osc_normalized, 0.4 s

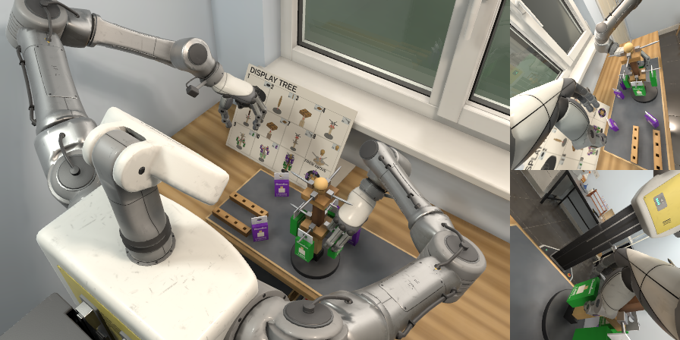R 539 -34 153, -17 34 -92, -98 -6 16, 43, tips 14 20 134, 26 79 135, 7 79 135, -11 46 60. L 569 297 353, 0 0 -100, -64 77 0, 53, tips 13 -16 134, 26 -85 136, 7 -86 136, -11 -44 71. Base. Camera -141 -380 1192, 51 47 -72, 63 -77 -5

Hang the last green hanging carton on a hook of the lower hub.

[0.002, -0.026, 0.026, 0.000, 0.000, 0.000, 0.02, -0.008, -0.037, 0.000, 0.001, 0.036, 0.001, 0.000, 0.036, 0.001, 0.000, 0.000, 0.000, 0.000, 0.000, 0.000, 0.000, 0.000, 0.000, -0.04, 0.000, 0.000, 0.000, 0.000, 0.000, 0.000, 0.000, 0.000, 0.000, 0.000, 0.000, 0.000, 0.000, 0.000, 0.000]
